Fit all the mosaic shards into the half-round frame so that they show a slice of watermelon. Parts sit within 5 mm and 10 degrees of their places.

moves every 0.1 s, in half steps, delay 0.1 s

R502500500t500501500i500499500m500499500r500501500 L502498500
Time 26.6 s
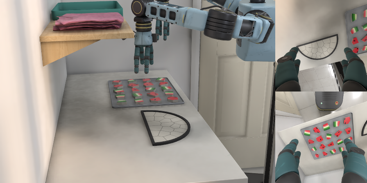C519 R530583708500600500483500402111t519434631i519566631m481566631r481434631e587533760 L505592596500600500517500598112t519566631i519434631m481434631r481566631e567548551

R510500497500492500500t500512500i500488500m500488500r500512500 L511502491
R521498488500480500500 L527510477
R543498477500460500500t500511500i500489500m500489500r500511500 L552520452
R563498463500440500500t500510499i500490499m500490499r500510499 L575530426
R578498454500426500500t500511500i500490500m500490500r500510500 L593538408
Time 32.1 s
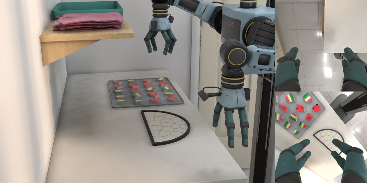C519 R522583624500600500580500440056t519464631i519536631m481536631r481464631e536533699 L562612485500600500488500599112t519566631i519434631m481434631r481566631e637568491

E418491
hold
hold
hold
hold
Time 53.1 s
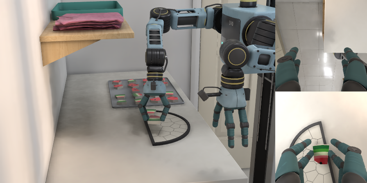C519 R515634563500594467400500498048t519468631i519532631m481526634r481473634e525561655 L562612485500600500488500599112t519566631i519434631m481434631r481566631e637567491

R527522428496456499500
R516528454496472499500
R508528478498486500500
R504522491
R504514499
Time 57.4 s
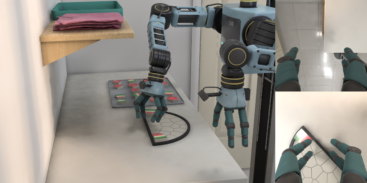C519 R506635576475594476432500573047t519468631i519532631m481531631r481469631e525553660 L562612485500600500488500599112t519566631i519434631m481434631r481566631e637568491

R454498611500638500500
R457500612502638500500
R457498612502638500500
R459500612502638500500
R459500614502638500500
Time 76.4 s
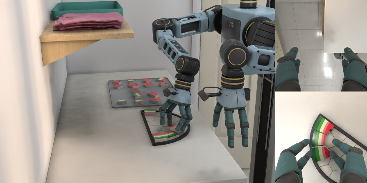C519 R531640566476594477431500573057t519463631i519536631m481531633r481469633e527569650 L562612485500600500488500599112t519566631i519434631m481434631r481566631e637568491

R503498504
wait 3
R501502504
R501506504
R501512504
R502516502
R502516502
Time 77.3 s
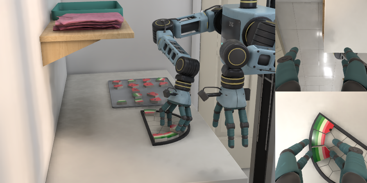C519 R531642566476594477431500573057t519463631i519536631m481531633r481469633e527570650 L562612485500600500488500599112t519566631i519434631m481434631r481566631e637568491

R502512500
R502506498
R504502497
hold
hold
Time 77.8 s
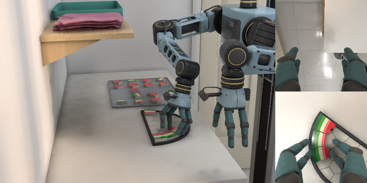C519 R531644565476594477431500573057t519463631i519536631m481531633r481469633e528571650 L562612485500600500488500599112t519566631i519434631m481434631r481566631e637568491

hold
Rm500487498r500512498
Rm500496500r500504500
Rt500499500i500501500m500501500r500499500
Rt500497500i500503500m500503500r500497500
Rt500501500i500501500
Rt500501500
Ri500499500m500506499r500494499
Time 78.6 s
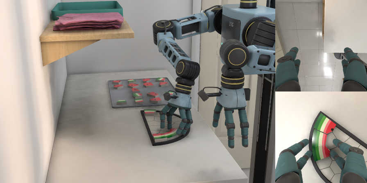C519 R531644565476594477431500573060t519461631i519538631m481533633r481466633e528571650 L562612485500600500488500599112t519566631i519434631m481434631r481566631e637568491

Rm500504499r500496499
Rr500497499
Rm500500499r500500499
hold
Rr500501499
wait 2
R500482502t500502499i500496499m500496499r500504499
R501466504500504500500t500507499i500489499m500489499r500510499
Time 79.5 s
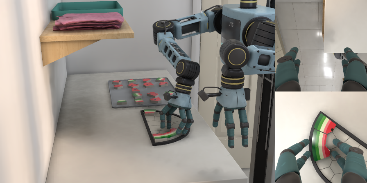C519 R531644565476594477431500573058t519463631i519537631m481537632r481464631e527571650 L562612485500600500488500599112t519566631i519434631m481434631r481566631e637568491

R498454519500518500500t500503500i500495500m500495500r500505500
R491456536500540500500t500499500i500502500m500502500r500498500
R482468567500572500500
R475480590500602500500t500498500
R470490608500620500500
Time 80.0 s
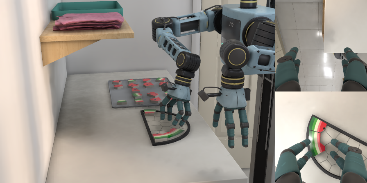C519 R529636572471594484453500588053t519465631i519534631m481534631r481466631e526567654 L562612485500600500488500599112t519566631i519434631m481434631r481566631e637568491

R467496614502628502500
R465498615502630502500
R465500615502630502500
R466500617502630502500
R464500617502630502500
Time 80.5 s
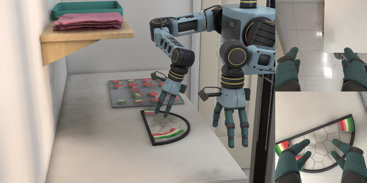C519 R522635593468594510532501595054t519465631i519535631m481535631r481465631e525570662 L562612485500600500488500599112t519566631i519434631m481434631r481566631e637568491

R462500617502630500500
R462500619502630500500e501496569
R462500619502630500500e504490575
R460500622504632499500
R460500622502632500500
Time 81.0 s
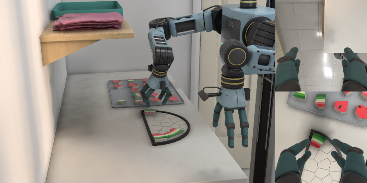C519 R514635620493594532598500521054t519465631i519535631m481535631r481465631e525571680 L562612485500600500488500599112t519566631i519434631m481434631r481566631e637568491

R461500624502630500500
R461500624502628500500
R462500621502624500500
R468504606502610500500
R476508586502590500500
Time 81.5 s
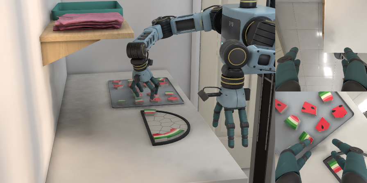C519 R506635645522594525575500434054t519465631i519535631m481535631r481465631e532572699 L562612485500600500488500599112t519566631i519434631m481434631r481566631e637568491

R485516560502562500500
R491520538502538500500
R496520519500518500500
R498518509
hold
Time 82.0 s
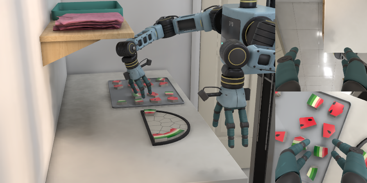C519 R503639655531594516546500411054t519465631i519535631m481535631r481465631e535574704 L562612485500600500488500599112t519566631i519434631m481434631r481566631e637568491

hold
hold
R502500500
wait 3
R502502500
R500506498
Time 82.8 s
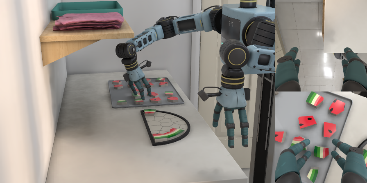C519 R503640655531594516546500411054t519465631i519535631m481535631r481465631e535574704 L562612485500600500488500599112t519566631i519434631m481434631r481566631e637568491

R500514498
R500518498500502502500
R500522500
R500522502
R503518504500500500500
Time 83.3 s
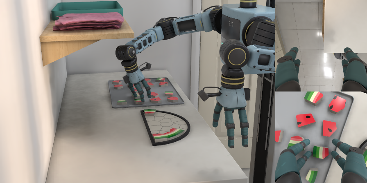C519 R503643655530594516545500411054t519465631i519535631m481535631r481465631e535575703 L562612485500600500488500599112t519566631i519434631m481434631r481566631e637568491

R502510502
hold
hold
hold
Rm500487500r500513500
hold
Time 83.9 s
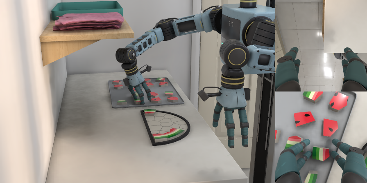C519 R503645655530594516545500411054t519465631i519535631m481534631r481466631e535576703 L562612485500600500488500599112t519566631i519434631m481434631r481566631e637568491

R500500502m500487500r500513500
Rm500487499r500512500
Rm500486499r500513499
Rr500513499
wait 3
R502484502
R502464500500496500500
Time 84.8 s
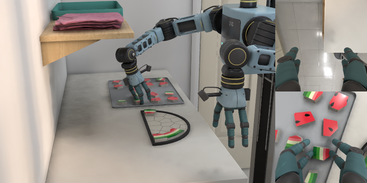C519 R503644655530594516545500411054t519465631i519535631m481529633r481470633e535576703 L562612485500600500488500599112t519566631i519434631m481434631r481566631e637568491

R508446486500480500500
R514442469500458500500
R525454442500424500500
R535468420500396500500
R543484406500378500500e466486431
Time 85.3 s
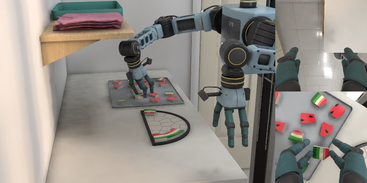C519 R505635649524594523569500427054t519465631i519535631m481529633r481470633e533573701 L562612485500600500488500599112t519566631i519434631m481434631r481566631e637568491

R546492403500370500500
R546498403500368500500
R547498405500368500500
R547498405498368498500
R547500405498366498500
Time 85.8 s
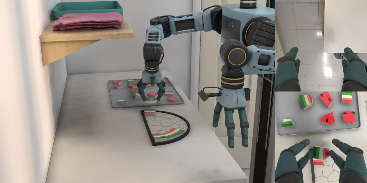C519 R514634626492594533597501522054t519465631i519535631m481529633r481470633e526570683 L562612485500600500488500599112t519566631i519434631m481434631r481566631e637569491

R547500407498366498500
R545500408498366500500
R544498410498368500500
R544498410498368500500
R542498410500366498500
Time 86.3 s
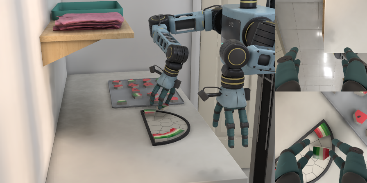C519 R522634608470594515545500589054t519465631i519535631m481529633r481470633e524568674 L562612485500600500488500599112t519566631i519434631m481434631r481566631e637568491

R542500410500366498500e497476474
R540498411498366498500e499474474
R538498411498368498500e500482478
R537498409498366498500e500484478
R534500412498370498500
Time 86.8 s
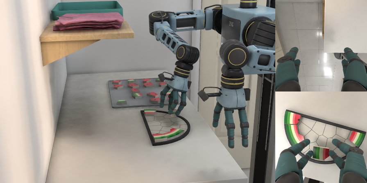C519 R530634588471595485452499588054t519465631i519535631m481529633r481470633e524563667 L562612485500600500488500599112t519566631i519434631m481434631r481566631e637568491

R530504421496386499500
R522510437496408499500
R516520456496436499500
R509526474498460498500
R504526489498480500500
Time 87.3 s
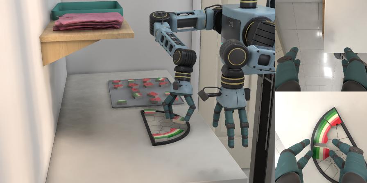C519 R536637573489595469406500535054t519465631i519535631m481529633r481470633e524563662 L562612485500600500488500599112t519566631i519434631m481434631r481566631e637568491

R501520496
R502512500
hold
hold
hold
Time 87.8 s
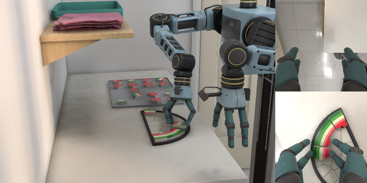C519 R537640572491594468404500529054t519465631i519535631m481529633r481470633e524565660 L562612485500600500488500599112t519566631i519434631m481434631r481566631e637568491

hold
R501502504
R501506504500498500500
R501510504
R502514502
R502514502
R504512499
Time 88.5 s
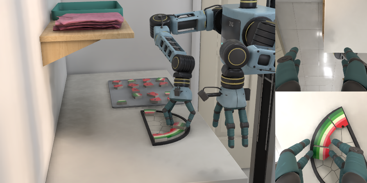C519 R536642572491594468404500528054t519465631i519535631m481529633r481470633e525566660 L562612485500600500488500599112t519566631i519434631m481434631r481566631e637568491

R504508499
R504504497
hold
hold
hold
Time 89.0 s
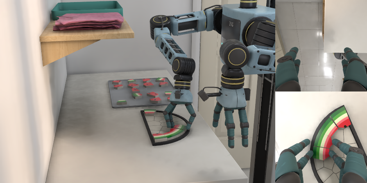C519 R537644571491594468404500528054t519465631i519535631m481529633r481470633e525567660 L562612485500600500488500599112t519566631i519434631m481434631r481566631e637568491

Rm500490498r500510498
Rm500497500r500503500
Rt500499500i500501500m500501500r500499500
Rt500496500i500504500m500503500r500497500
Rt500498500i500502500m500503499r500497499
Rt500501500i500499500
Rm500507498r500493498
Rm500505498r500496498
